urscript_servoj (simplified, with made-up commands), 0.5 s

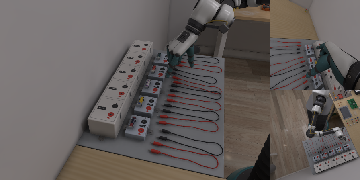R joints -3 78 124 56 -63 38, 442 -402 1066, 0 0 -100, 100 0 0, 72, tips 15 -12 123, 16 105 124, 6 44 74, -10 40 66, -22 39 60. Torso joints 405. Base. Camera 985 138 1576, -42 -66 -63, -83 55 -2
servoj([-0.0551, 1.3607, 2.1631, 0.9795, -1.1004, 0.6590])
rq_move(64)
set_thumb([0.015, -0.012, 0.123])
set_index([0.016, 0.105, 0.124])
set_middle([0.006, 0.044, 0.074])
set_ring([-0.010, 0.040, 0.066])
set_little([-0.022, 0.039, 0.060])
set_torso([0.405])
set_base([0.000, 0.000, 0.0000])

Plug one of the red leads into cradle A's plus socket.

servoj([-0.0353, 1.3232, 2.1639, 0.9673, -1.1296, 0.6427])
set_index([0.016, 0.106, 0.124])
set_ring([-0.010, 0.040, 0.067])
set_little([-0.021, 0.039, 0.059])
set_torso([0.359])
set_base([0.000, 0.000, 0.0002])
